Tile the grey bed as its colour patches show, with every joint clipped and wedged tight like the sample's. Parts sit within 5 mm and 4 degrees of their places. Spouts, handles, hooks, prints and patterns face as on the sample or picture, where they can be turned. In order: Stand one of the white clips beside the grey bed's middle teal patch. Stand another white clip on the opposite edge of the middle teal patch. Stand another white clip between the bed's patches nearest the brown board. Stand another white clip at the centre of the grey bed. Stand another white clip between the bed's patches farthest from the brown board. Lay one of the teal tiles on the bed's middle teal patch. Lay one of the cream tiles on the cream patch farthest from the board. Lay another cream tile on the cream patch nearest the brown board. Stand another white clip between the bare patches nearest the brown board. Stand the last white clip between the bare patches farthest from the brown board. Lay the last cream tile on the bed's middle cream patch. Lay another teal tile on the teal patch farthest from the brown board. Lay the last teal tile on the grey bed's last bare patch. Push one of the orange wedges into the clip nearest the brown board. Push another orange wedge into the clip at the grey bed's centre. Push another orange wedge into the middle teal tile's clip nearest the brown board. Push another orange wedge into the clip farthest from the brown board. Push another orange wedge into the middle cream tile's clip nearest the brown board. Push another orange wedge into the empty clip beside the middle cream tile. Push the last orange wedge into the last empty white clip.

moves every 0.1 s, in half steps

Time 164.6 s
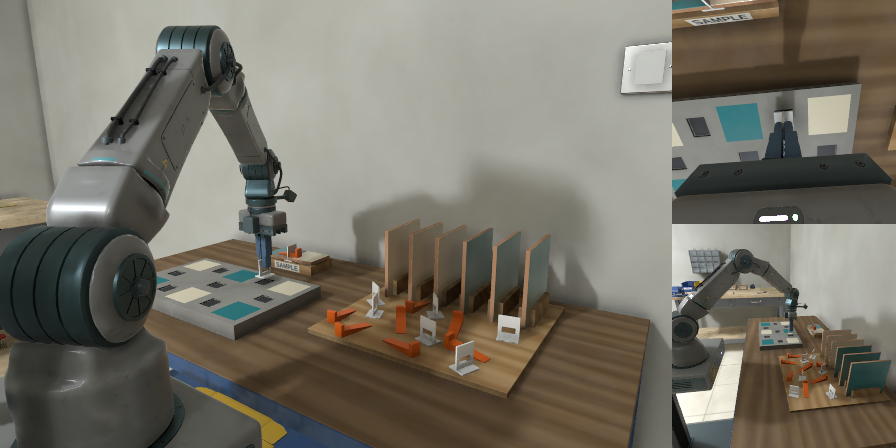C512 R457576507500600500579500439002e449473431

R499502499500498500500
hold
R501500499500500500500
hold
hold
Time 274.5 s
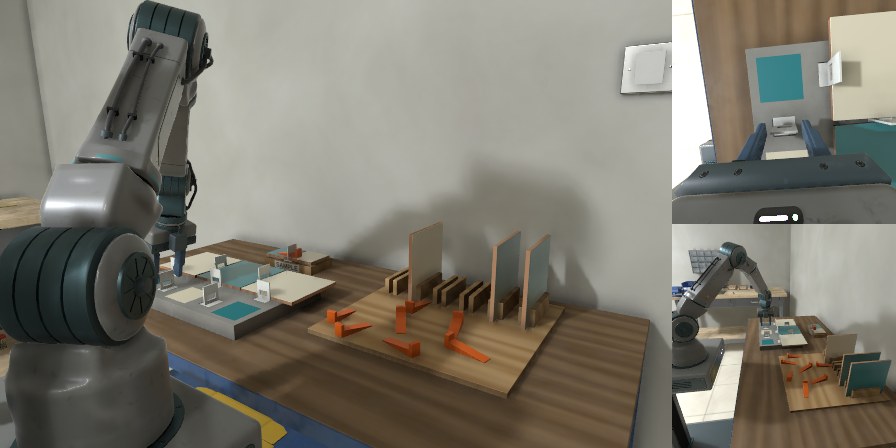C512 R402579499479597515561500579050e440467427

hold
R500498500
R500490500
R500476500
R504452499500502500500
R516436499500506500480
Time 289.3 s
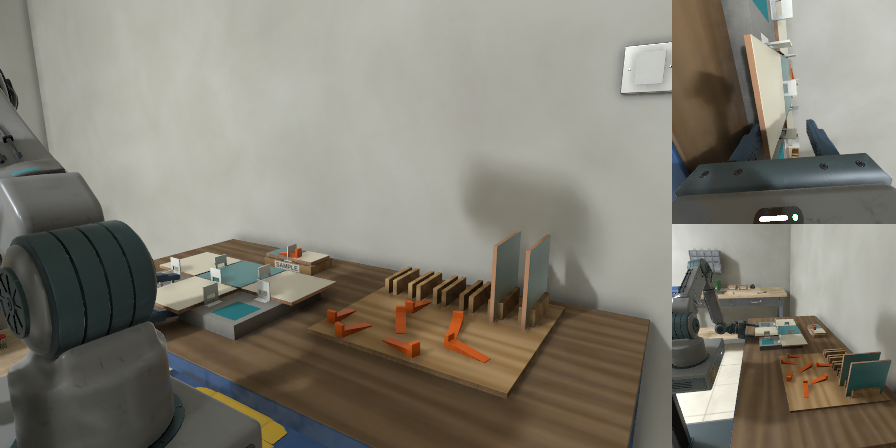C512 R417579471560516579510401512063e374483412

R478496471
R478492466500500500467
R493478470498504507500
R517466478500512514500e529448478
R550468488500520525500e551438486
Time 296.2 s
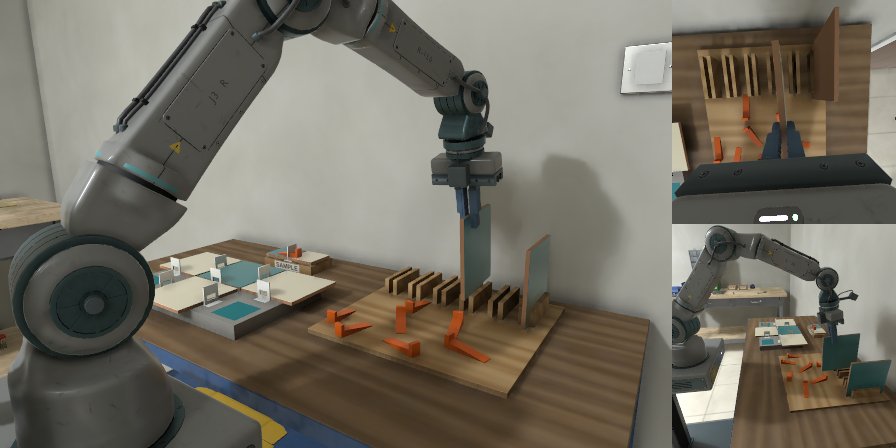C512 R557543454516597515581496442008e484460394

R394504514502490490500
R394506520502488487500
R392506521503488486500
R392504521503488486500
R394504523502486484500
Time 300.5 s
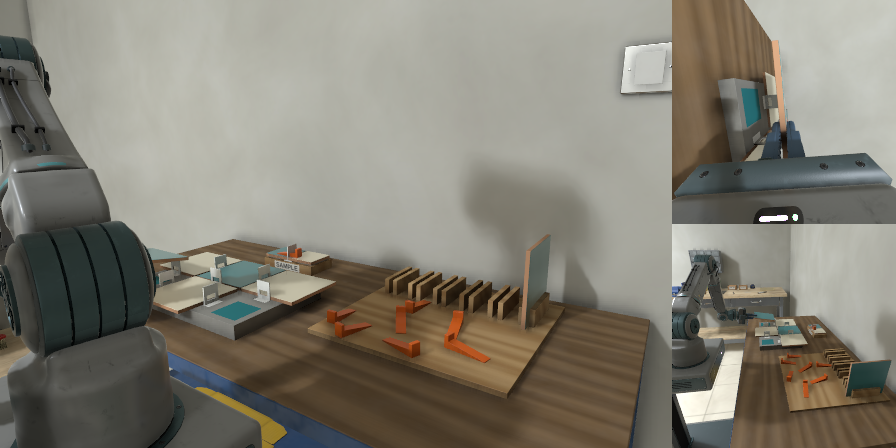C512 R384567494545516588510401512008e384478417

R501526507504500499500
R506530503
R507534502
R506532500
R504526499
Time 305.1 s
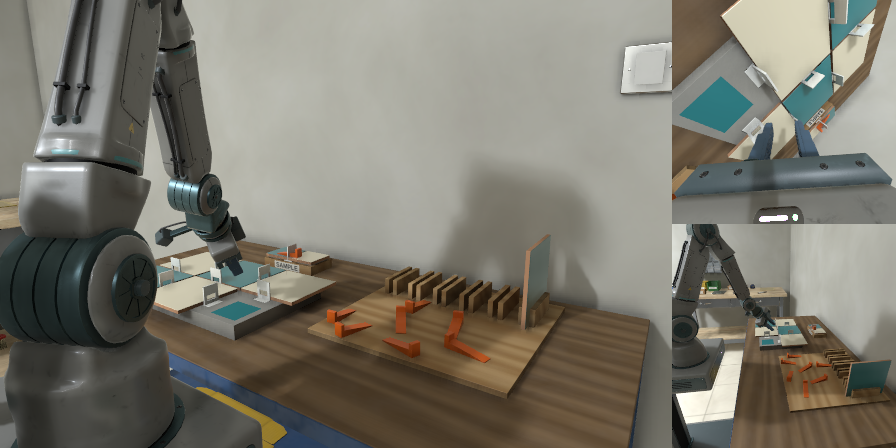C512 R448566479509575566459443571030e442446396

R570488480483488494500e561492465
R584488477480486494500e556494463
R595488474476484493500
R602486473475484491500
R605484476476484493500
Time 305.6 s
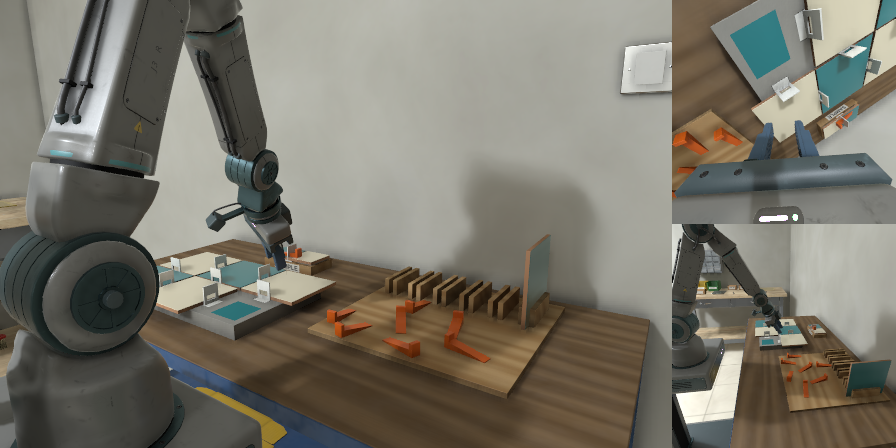C512 R469563473507585552446459574030e454445387

R606484477476484493500e508502500
R609484477479484493500e501504513
R605484482482484493500e501508521
R606484480482486493500e507510527
R608482482482488493500e508514534
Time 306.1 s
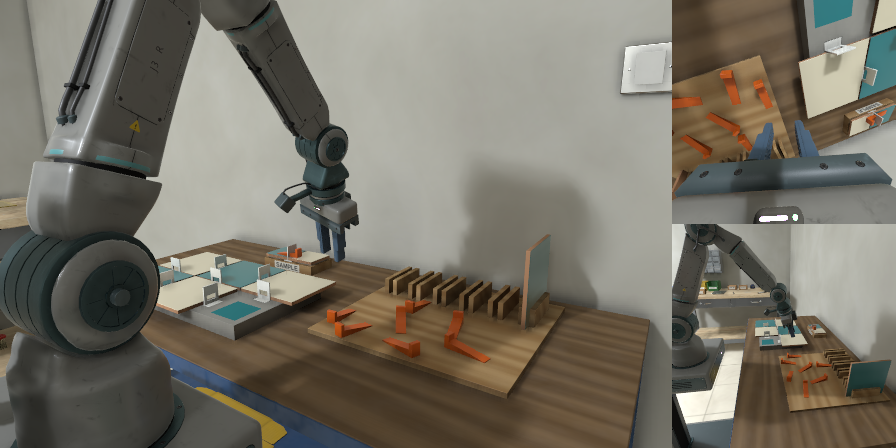C512 R500558467506594535433478571030e457446390

R608482482483490494500e511518540
R606482483485490493500e514522543
R608482484486490494500e515526547
R608482484487492496500e519532551
R608482484490494496500e522536554
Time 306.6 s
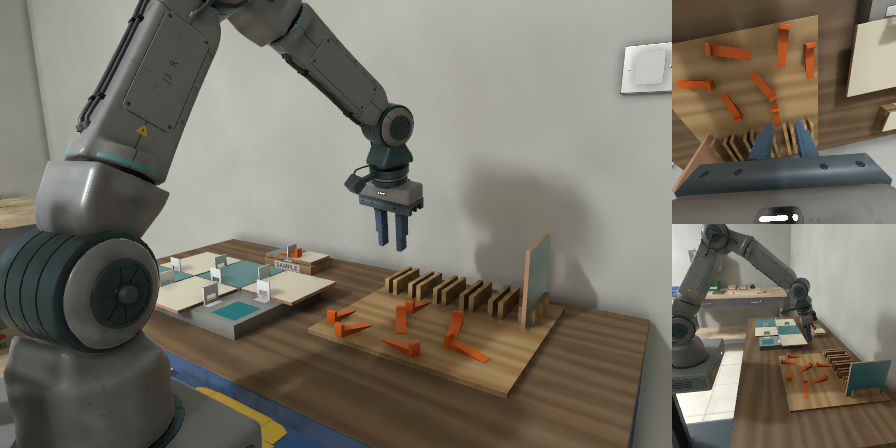C512 R528553462508597523426490567030e461453402

R608482484490494496500e526540555
R608482484493494496500e535546553
R606482486494494497500e543552547
R606482486494496497500e556552535
R606482486e569552519
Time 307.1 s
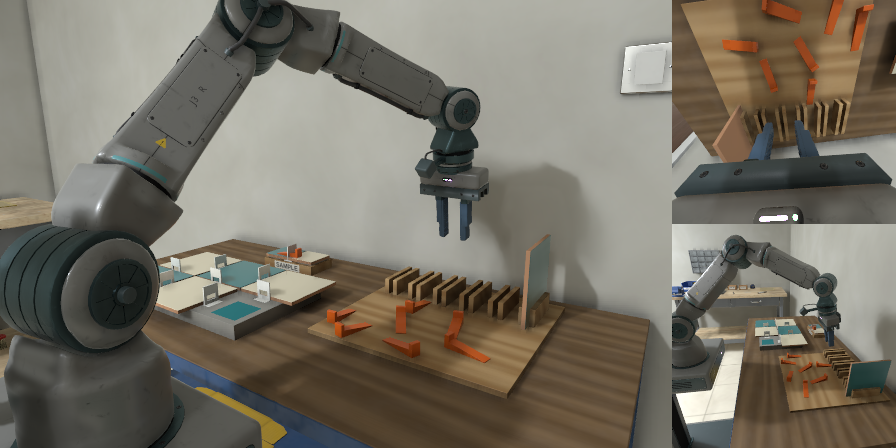C512 R557548458509598517423496563030e472465415

R608482484497498497500e578554508
R608482484497498497500e583558500
R601486489497498497500
R592492491499498499500
R575500491499498499500
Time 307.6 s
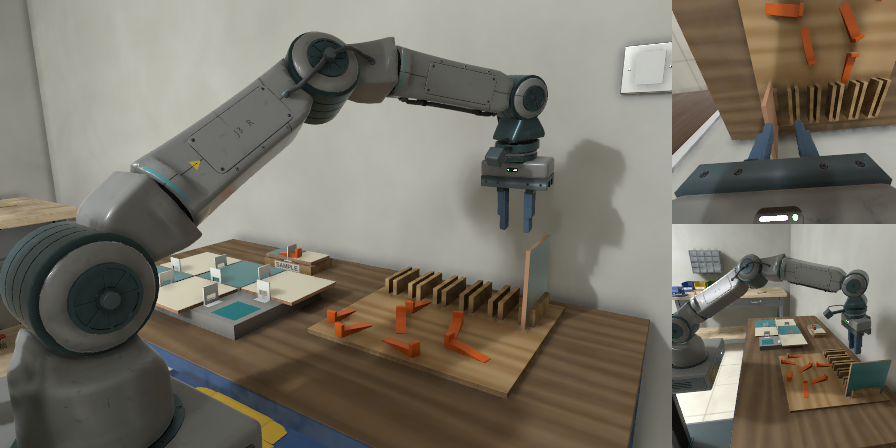C512 R583545455510598515422499562030e493481414

R559508492499498499500
R535512496
R517514500
R506508500
hold
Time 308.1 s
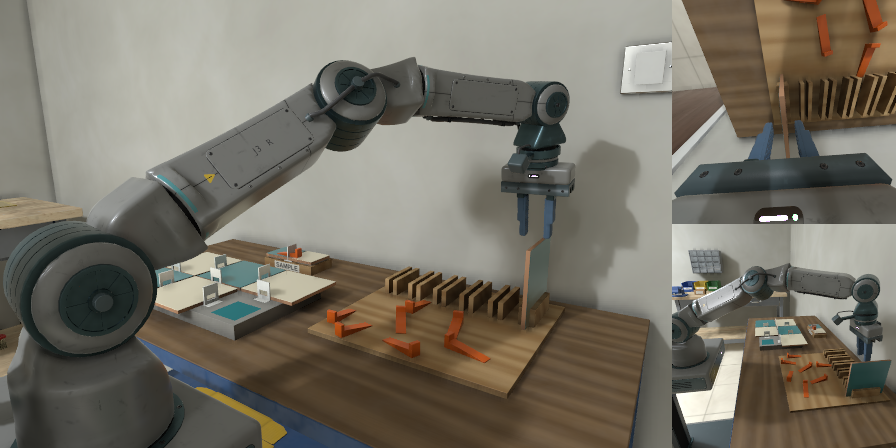C512 R590547454510598514421499561030e502491412

hold
hold
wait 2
R499508501
R499516501
R499526501499500501500
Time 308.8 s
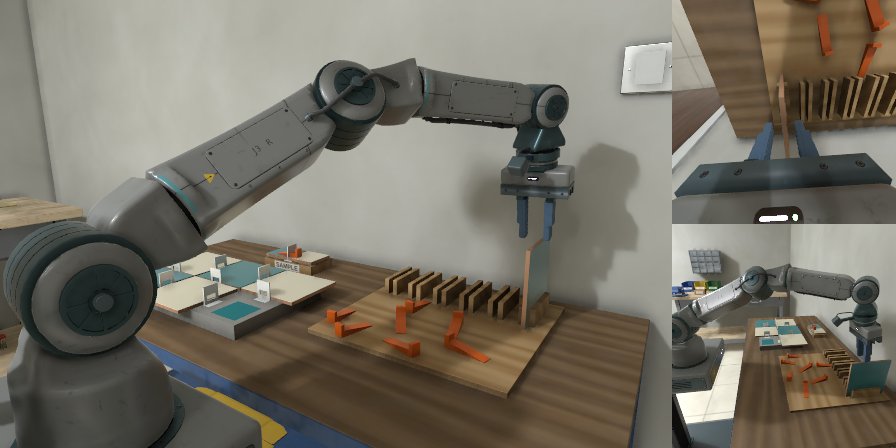C512 R590549454511598514421499561030e502491413

R499532499
R500532500
R499528501
R500522500
R500516500
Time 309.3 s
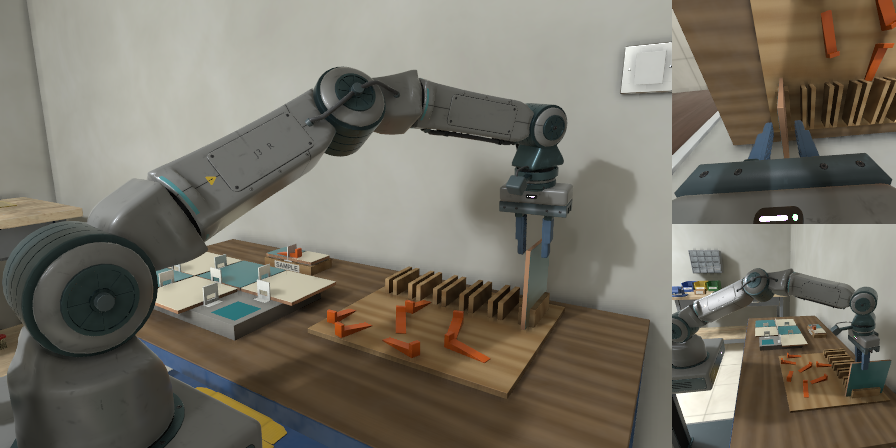C512 R590557454510599514421499562030e502493414

hold
hold
hold
R500500500500500500470
hold
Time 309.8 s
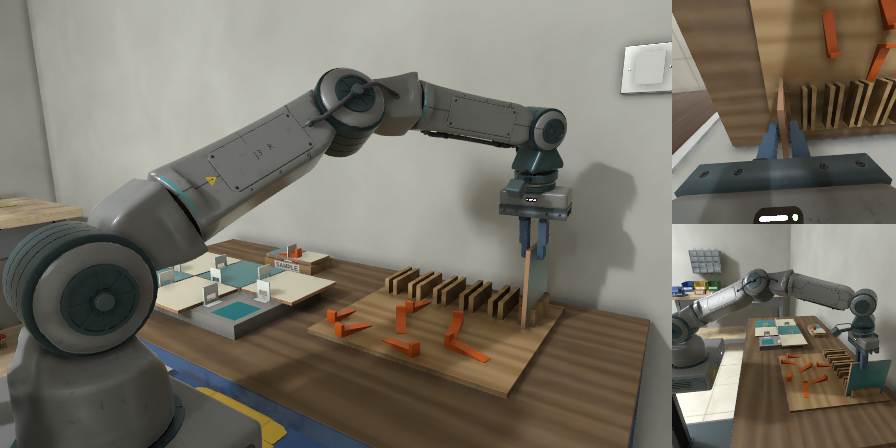C512 R590558454510599514421499561007e502493414

hold
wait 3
R500490500
R499478499
R499456499
R496438496
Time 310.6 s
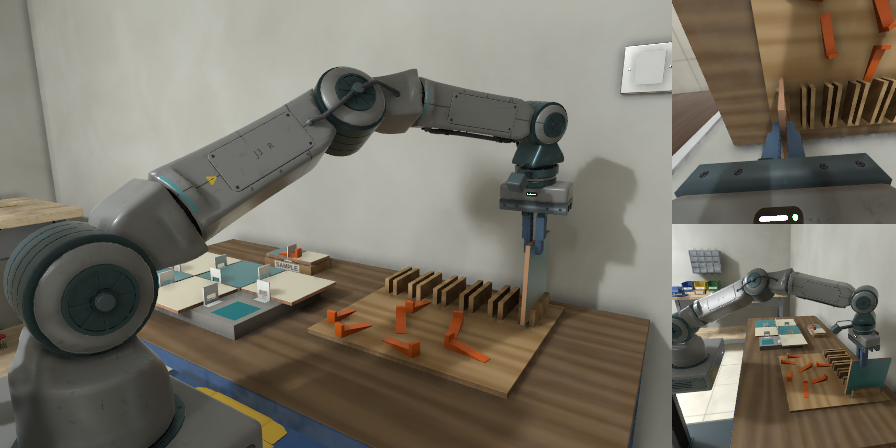C512 R589554454509599513421499561008e502492414

R489426486
R478424471
R462428456501502499500e449428494
R451434444500504500500e435422494
R436442440494510503500
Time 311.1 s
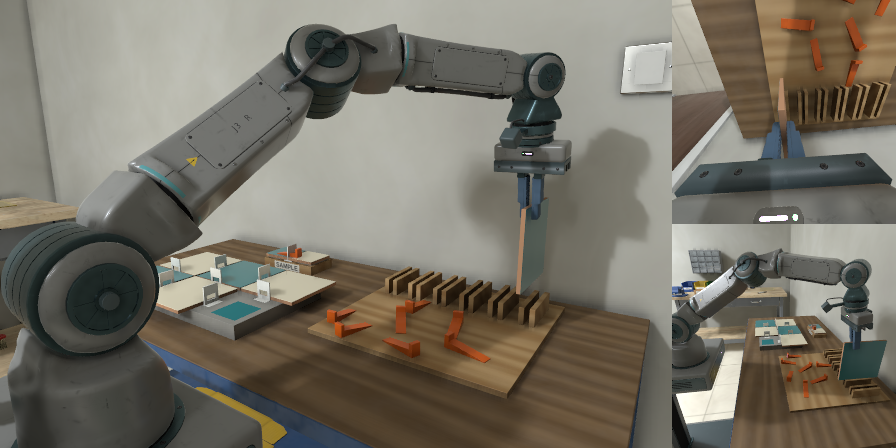C512 R582536445510599513422499562008e492477411

R427454445489520508500
R424478465483530514500
R429500485477536517500e460502536
R434514501476538518500e471522548
R435516508476540518500e480526542
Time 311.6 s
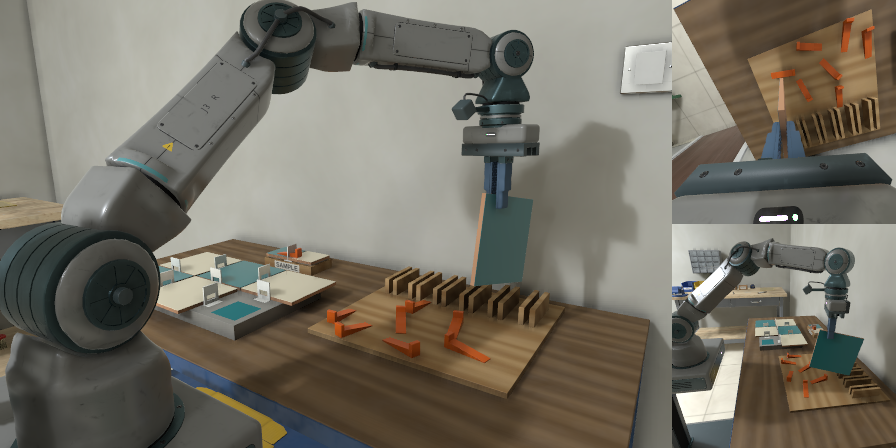C512 R565531437500600498438502579008e479471417

R435516508476542518500e487524532
R436518506476540518500
R436518509476540518500
R436516509474540517500
R435516510474540517500
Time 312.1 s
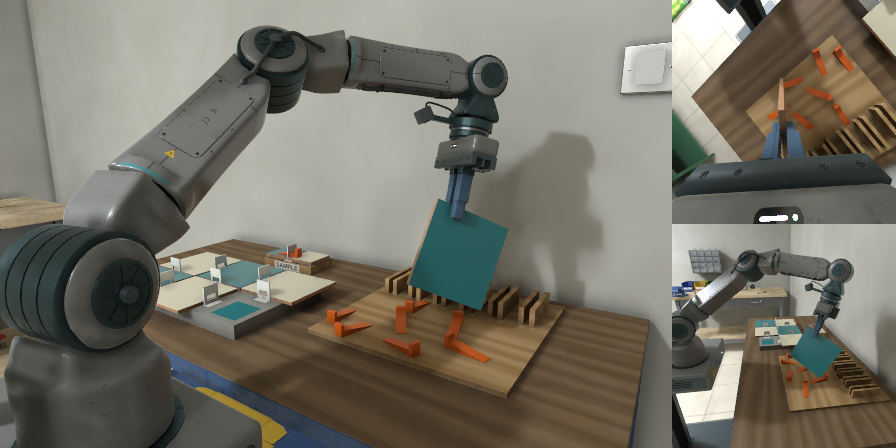C512 R546536439477595478473515595008e476478425

R435516510476540518500
R435516510476540518500
R435514510476540518500e500514514
R435514510474540519500
R435514510474540519500e498512510
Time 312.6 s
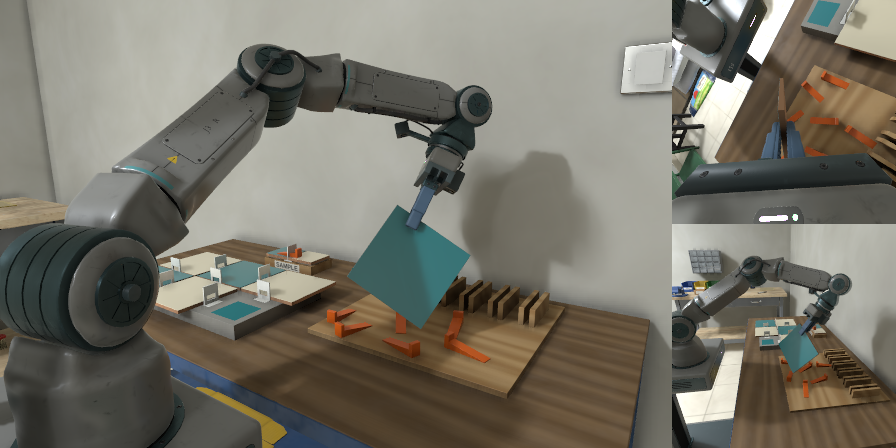C512 R529541442452583471504535594008e475483430

R435516513476540518500e504496496
R436514515476540518500e514478475
R436512512476540518500e520474469
R438512513477540520500e516480476
R436512515477540520500e509488486
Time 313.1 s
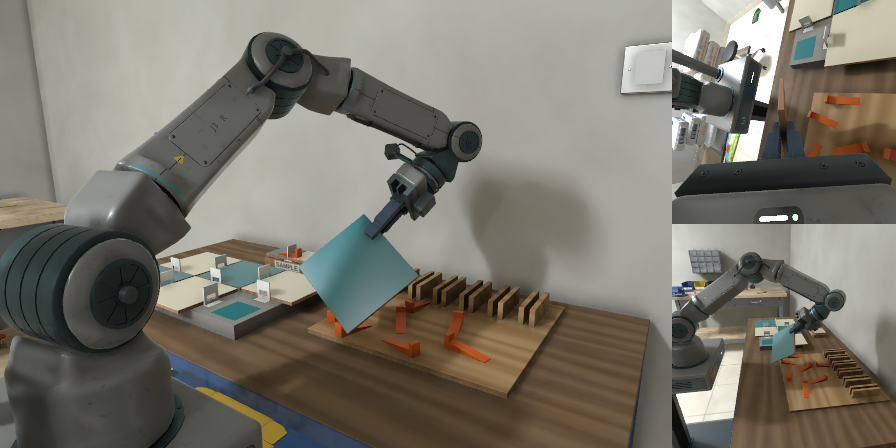C512 R511545446429566477528557577008e477479425

R438512516474540519500e502494493
R439514515474540519500e500494494
R439514518474540519500e503488489
R439514518474540519500e509482480
R440514516476540518500e512480475
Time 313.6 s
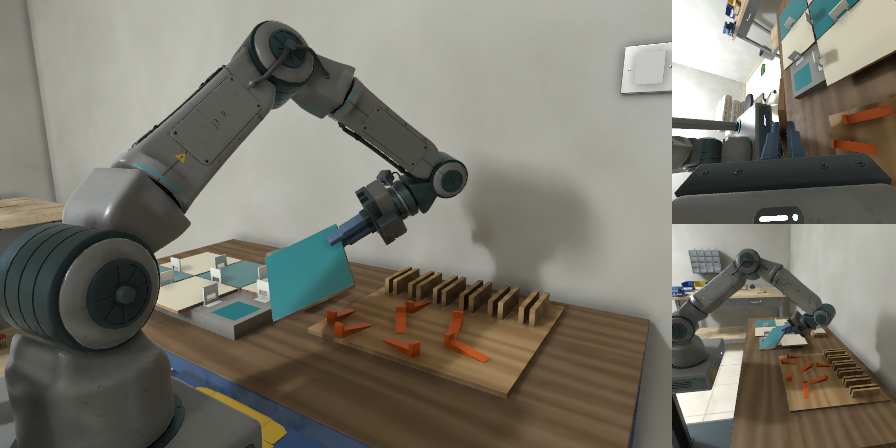C512 R496549450414551491540576552008e477475422

R442514518477540520500e512480472
R440512519476540521500e505484479
R442514520474540519500
R443514519474540519500
R443514519477540520500
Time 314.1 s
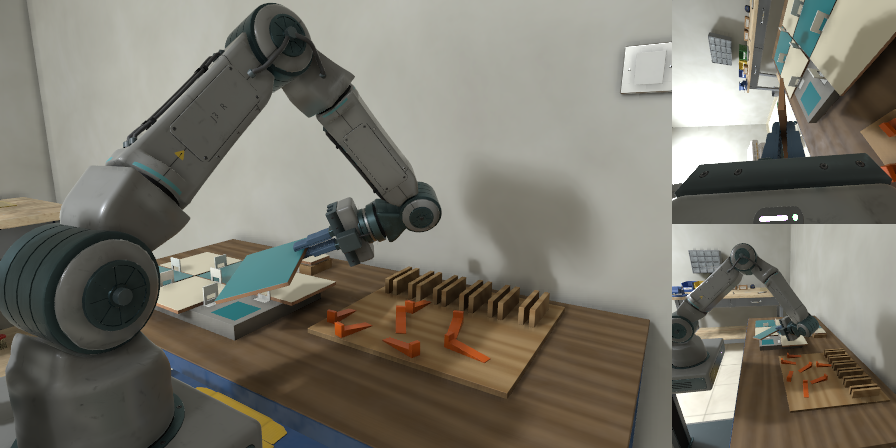C512 R480553455408536515539590518008e477471418

R445516518477540520500
R449518516479536518500
R456522515480530517500
R467528512484524513500
R477532508490516510500
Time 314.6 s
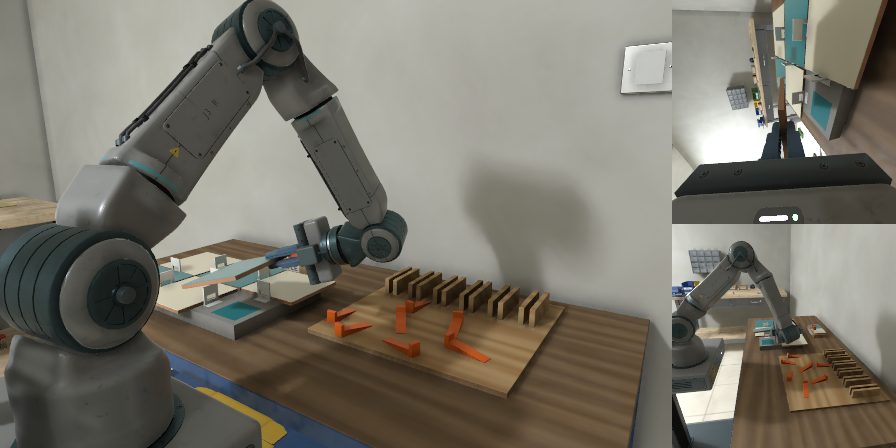C512 R466559460413528541525596487008e473469419

R487528501496508507500
R494520500
R500508500
R500502500500500503500
hold
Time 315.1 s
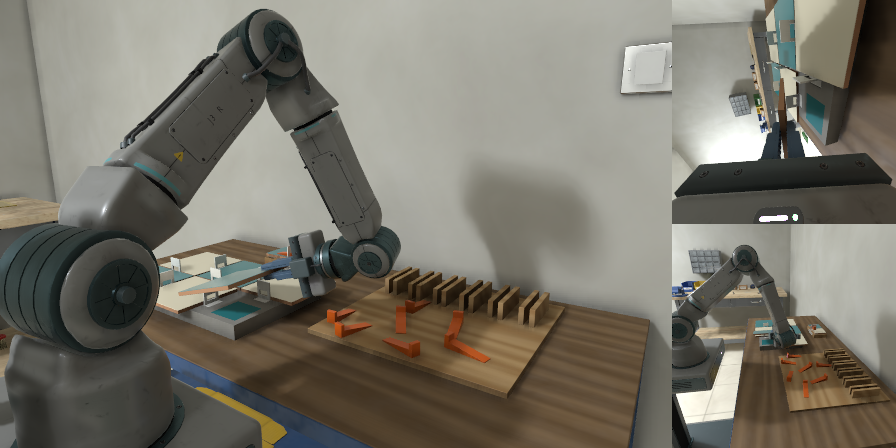C512 R465564461414527543522596484008e474472421

hold
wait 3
R499504501500502503500
R497512506
R497522506
R497528506
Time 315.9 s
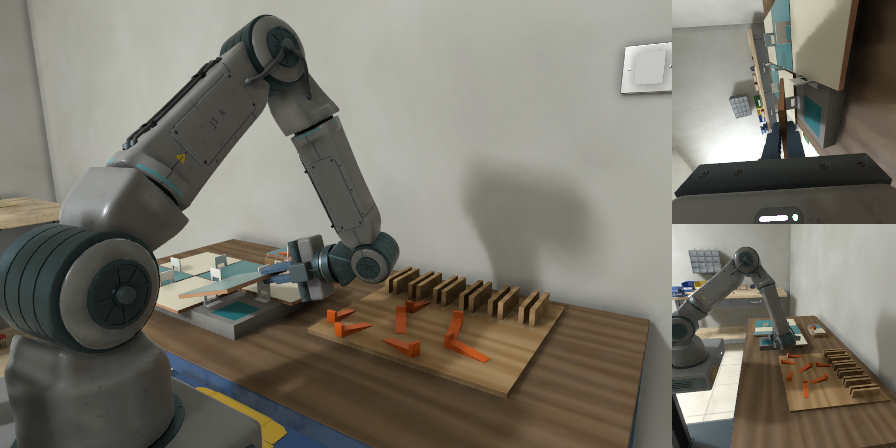C512 R464567462414527544521596483008e475474423

R497530503
R499528501
R500522503
R501514504
R499508504
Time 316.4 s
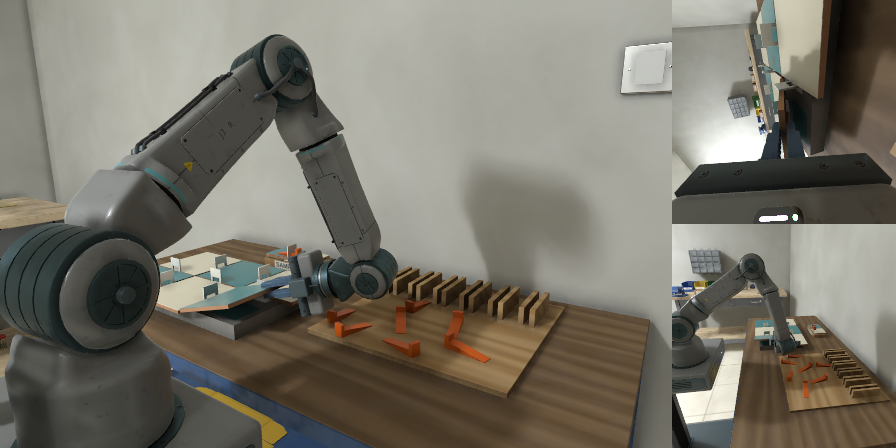C512 R464574463414527544521596483008e477480426

R500504503
hold
R500498500
hold
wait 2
R500500500500500500540
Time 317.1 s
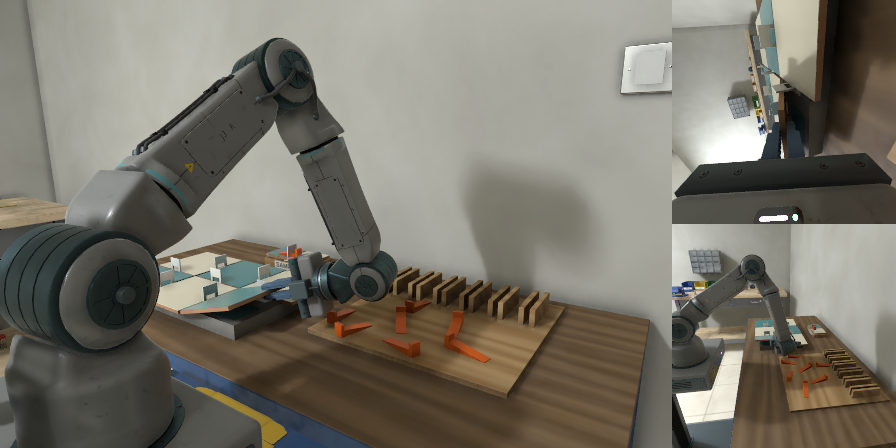C512 R464575463414526544521596483008e477480427

R500500500500500500540
R500498500501500501540
R500498500501500501540
R500498500500500500539
hold
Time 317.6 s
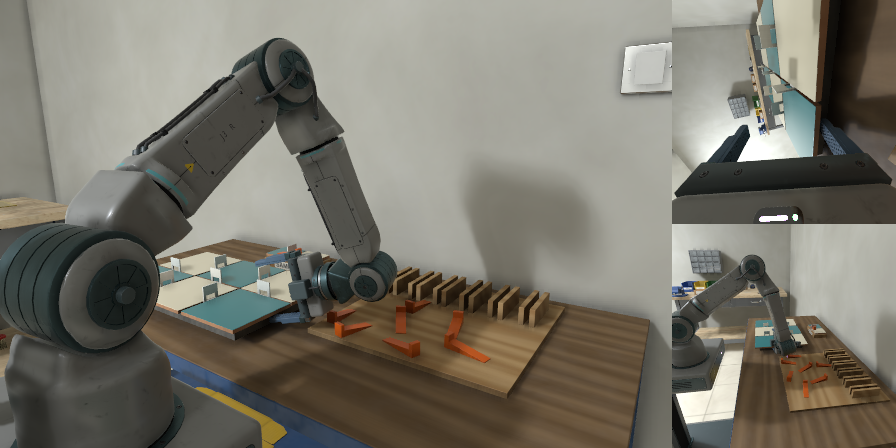C512 R464575463414526544521596484102e477480427

hold
hold
R503500489
R509500477
R515498466
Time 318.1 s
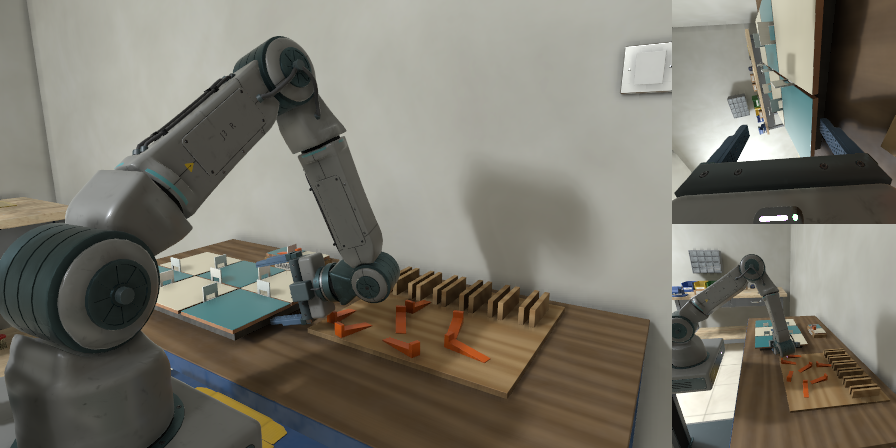C512 R465575460414526544521596484102e478480426

R519494462
R525484459497502497500
R533474462494504491460
R556480468489506480460e485462476
R575494474483510469460
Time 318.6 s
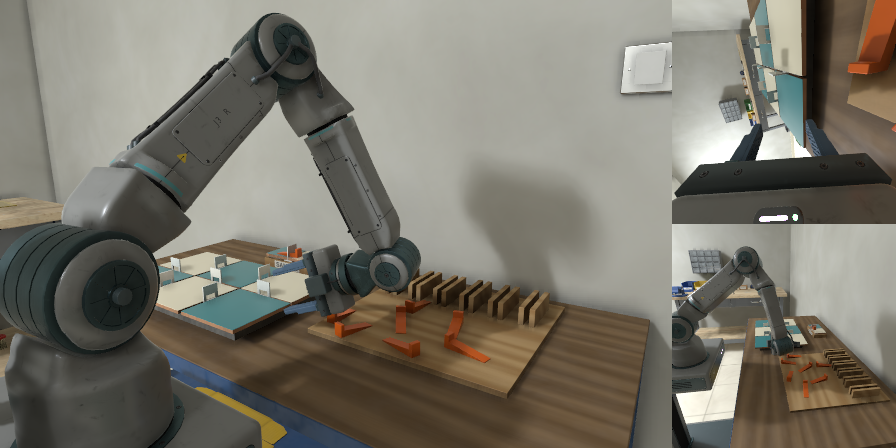C512 R475571451419538546530593477062e478474420

R588504478478514460462
R595508477476514459500
R598510477477514456500
R601512477477516456500
R599510476477516456500
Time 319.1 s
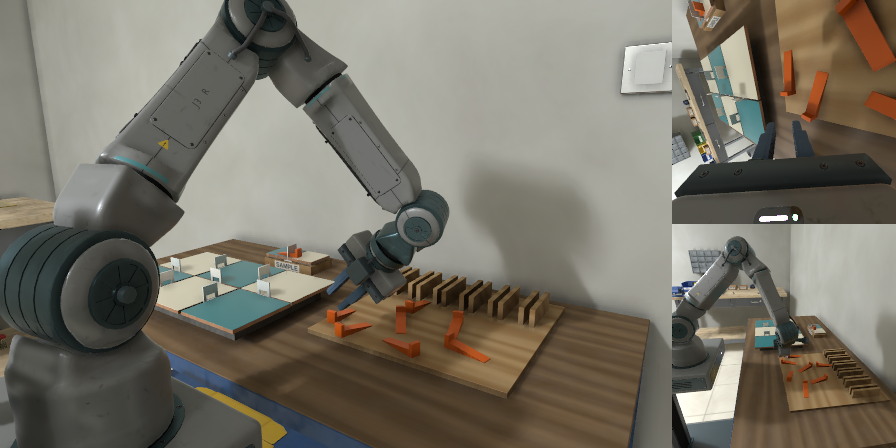C512 R501573444448573543557568453024e472466415

R599508476475514457500
R601508474475514457500
R601508474477516456500
R601508472477516456500
R599506473478514457500
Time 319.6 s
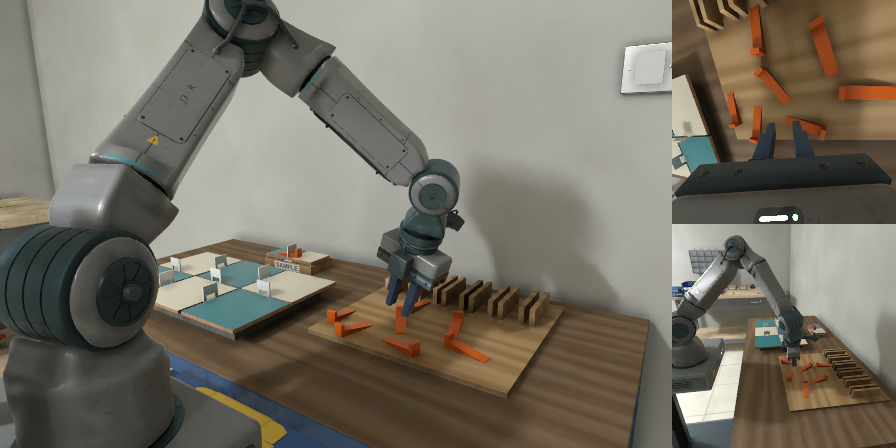C512 R528575437486595529568530434024e467465417

R591506476478512460500
R579508478479512464500
R565512484485510470500
R548516486490508479500
R528516492493504487500
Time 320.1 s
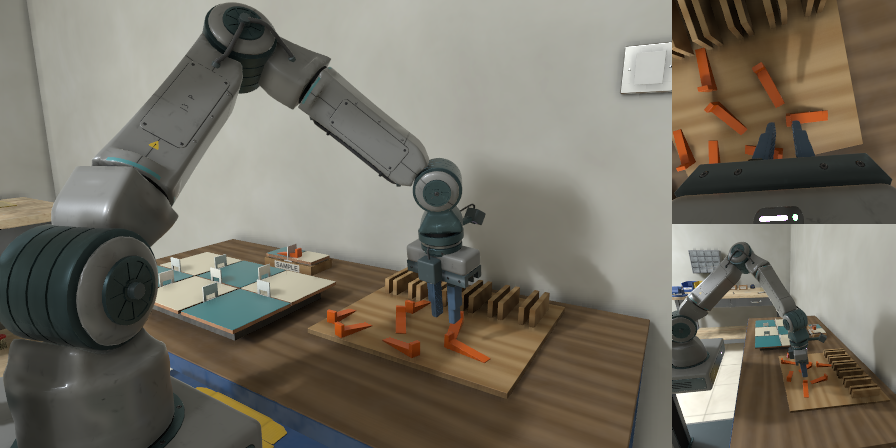C512 R545578432513598515566503425024e465470424

R513514496496502493500
R504508499
R501504499
hold
hold
hold
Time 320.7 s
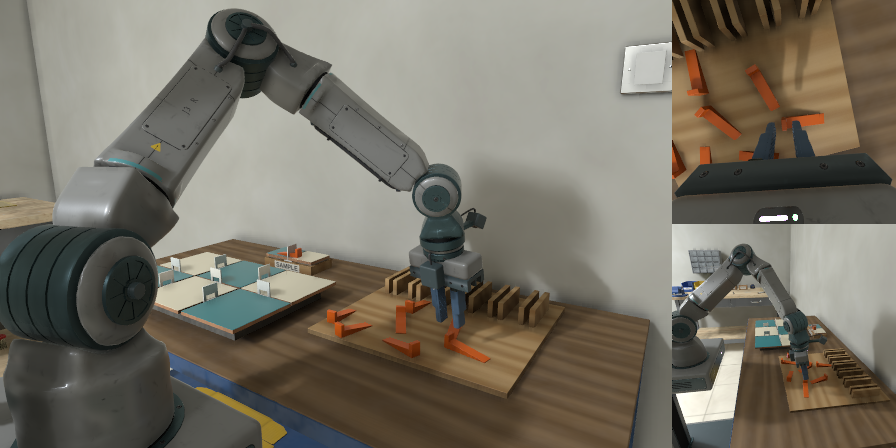C512 R546579432515598514566500425024e466471425

R500508500
R500518500
R500528500
R500532500
R500526500
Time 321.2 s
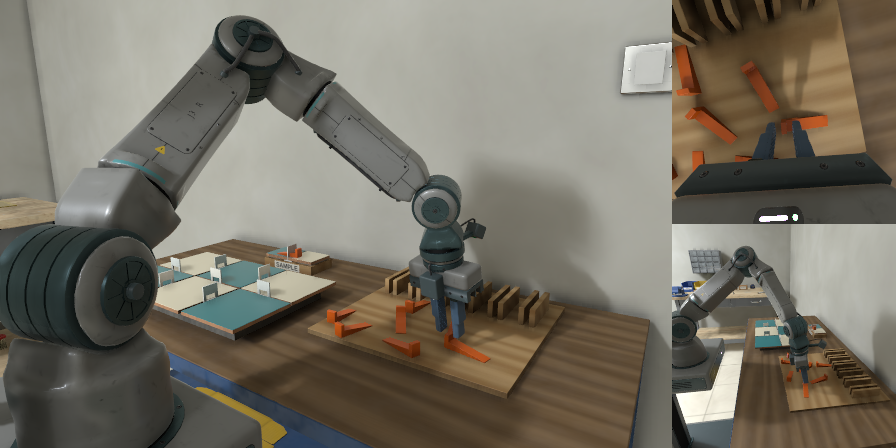C512 R546584432515598514566501425024e468474426

R500518500
hold
hold
R500502500500500500477
hold
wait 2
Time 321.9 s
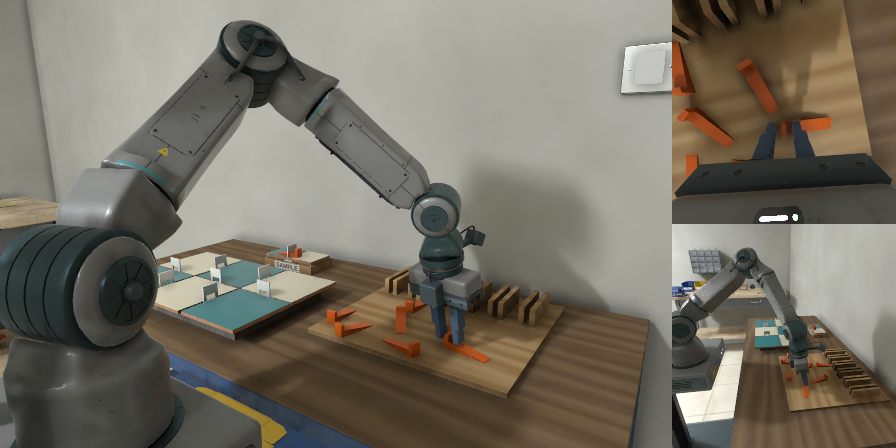C512 R546587432516598514566500425019e469475427

hold
hold
hold
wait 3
R500492500
R499478499
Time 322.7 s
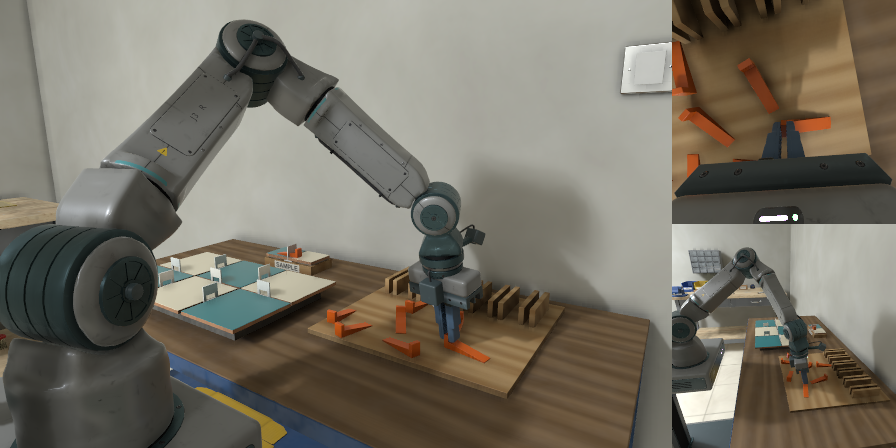C512 R546586432515598514566500425007e468474426

R494454500500496500500
R483436505500492500500
R456438515500478500500
R426452525500462500500
R406470530500452500500
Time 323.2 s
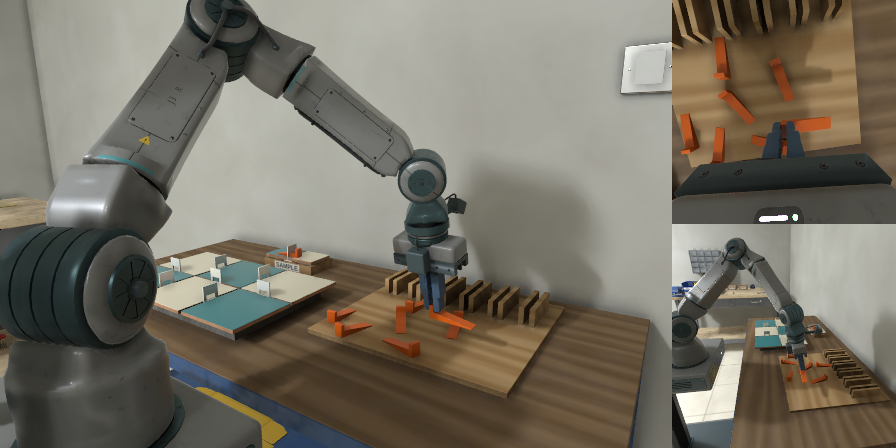C512 R537573435513598517577500436007e458464421

R398482533499448501500
R395488533499446501500
R393490534499444501500
R392490533501444501500
R392490533501444501500
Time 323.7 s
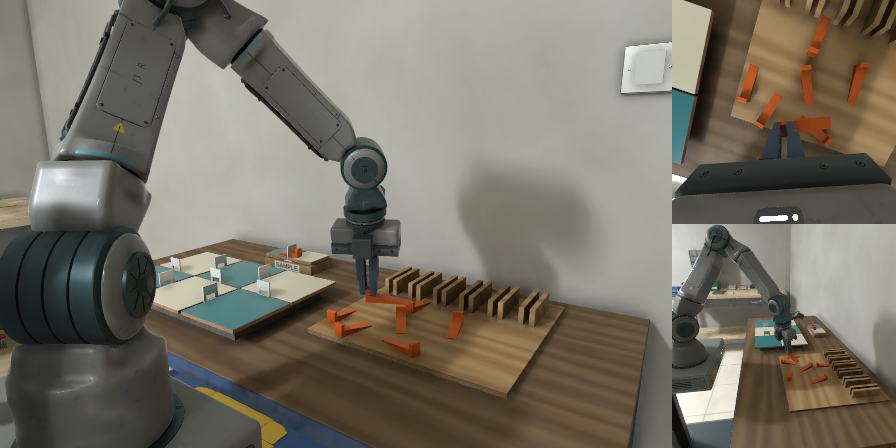C512 R510569444504598521598500481007e444454410

R394488531500446500500
R395490533499446501500
R392490533499446501500
R394490531499446501500
R392488530501444501500
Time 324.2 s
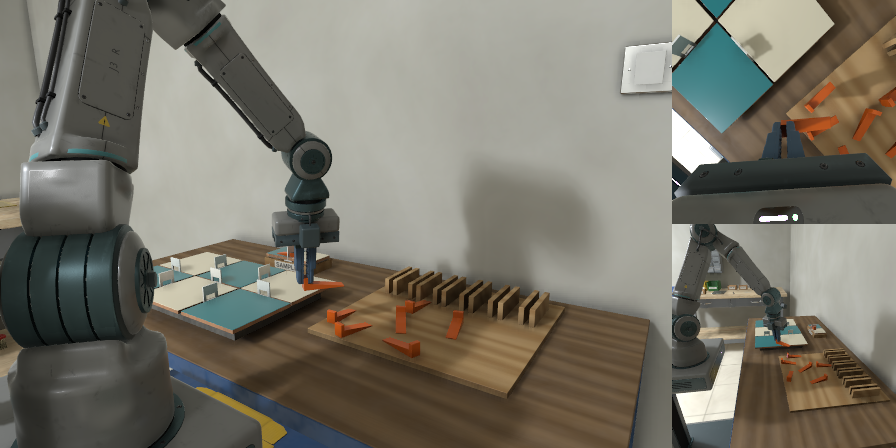C512 R481566452493598519595500531007e435448401

R395490530501444501500
R398494530501446501500
R401500530499450501500
R412516527499456501500
R428534520500462500500
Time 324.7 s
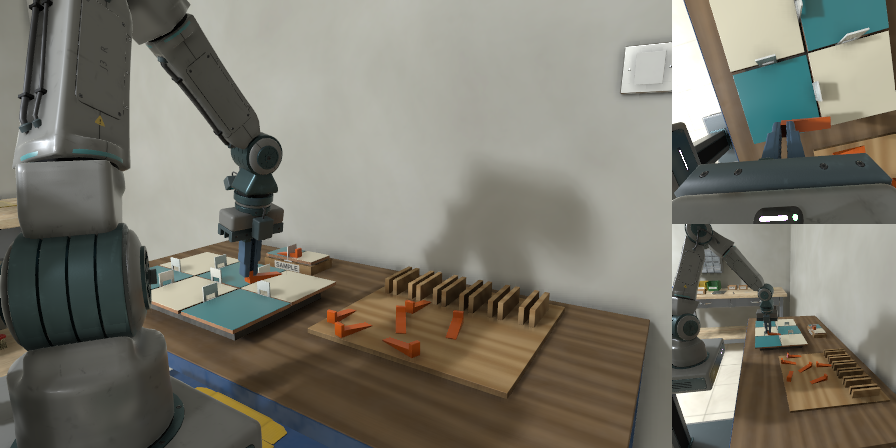C512 R454566460485598514570501571007e429447399

R453546512501474501500
R476548507501488501500e502516534
R491536503500496500500e507514527
R497522500
R499510499
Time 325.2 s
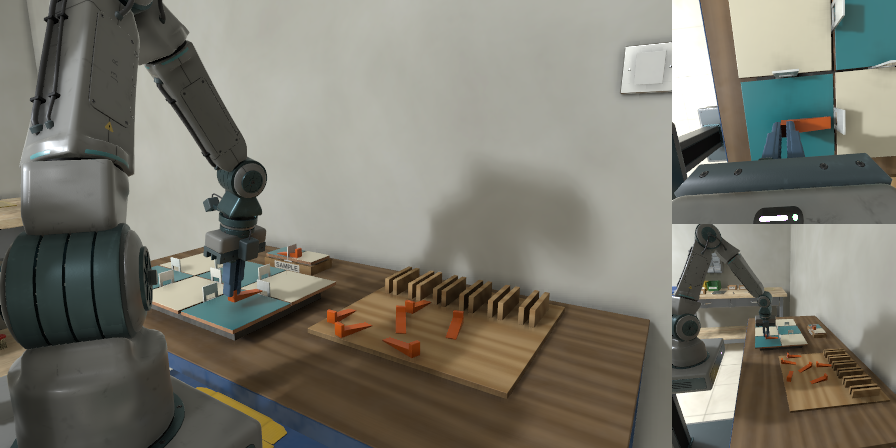C512 R447576462483598512561501579007e428451406

hold
R503500500
hold
hold
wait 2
R501506504503500500500
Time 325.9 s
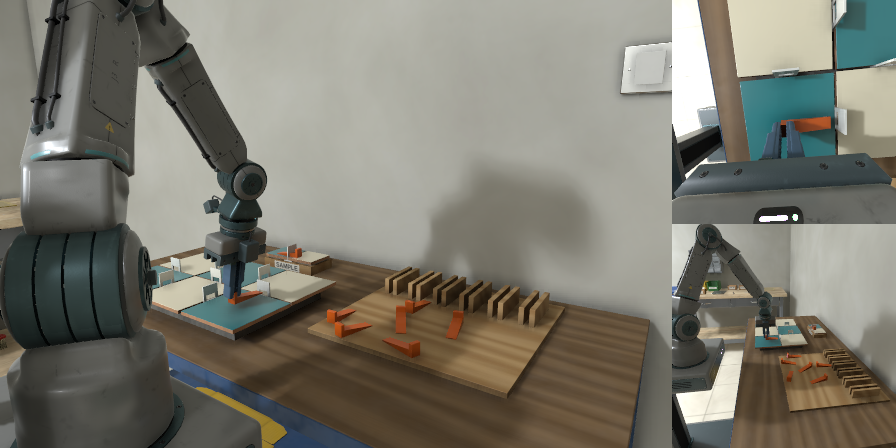C512 R448576462483598512561501579007e428451407

R503514509506500497500
R505516514506500497500
R508514517506500497500
R512510521
R517506523
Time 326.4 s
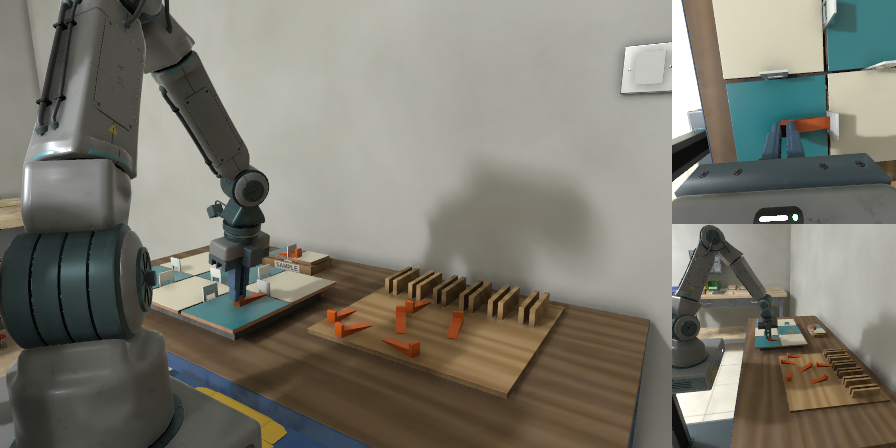C512 R450579466485598516561497579007e429453410

R519508526500500500500
R518508524
R517512523500500500500
R514514520
R514518520
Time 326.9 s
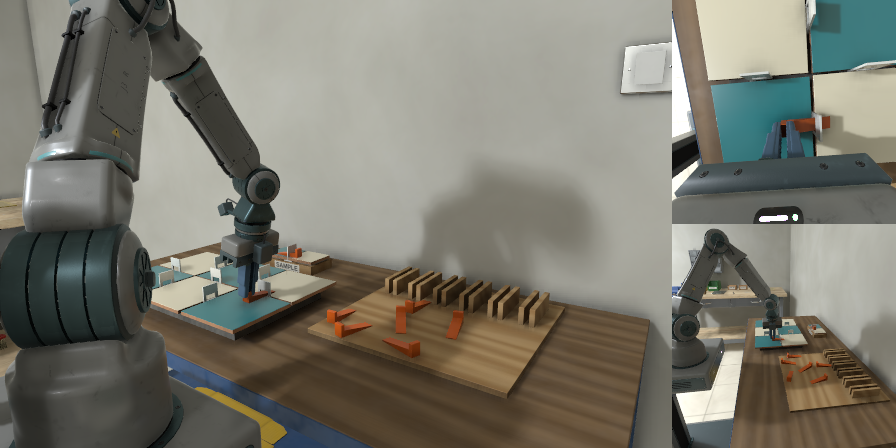C512 R453579470484598514561498580007e430456414

R515520521
R518522527
R524522533
R526522536
R526522536
